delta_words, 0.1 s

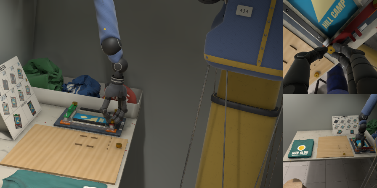R -31 731 2005, 0 100 0, 83 0 56, 13, tips 0 -18 177, 15 18 178, -15 17 178. Camera 803, 4 28 96, 99 -15 0

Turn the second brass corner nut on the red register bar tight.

R up 1 away 1 cw 25 close 13t500512495i500491497m500492497
